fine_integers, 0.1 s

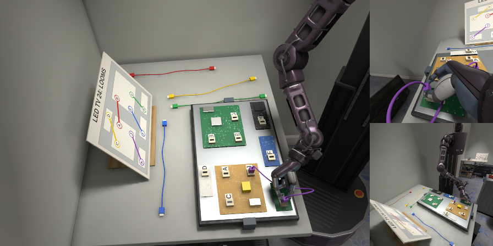R 502 -111 92, 65 45 -61, 54 -84 -4, 6, tips 11 25 104, 17 49 106, 5 38 53, -9 36 47, -19 36 42. Base. Camera 1019 -71 1040, -50 -38 -78, -55 83 -6
50152,-11054,9216,-24903,-7069,-12023,615,1101,2454,10396,1695,4877,10589,506,3781,5278,-892,3573,4708,-1854,3552,4245,0,0,0

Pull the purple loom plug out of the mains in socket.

50099,-11045,8519,-25200,-6833,-11648,0,1440,4145,9894,1617,3083,9827,503,3782,5269,-909,3585,4704,-1801,3506,4275,12,18,0
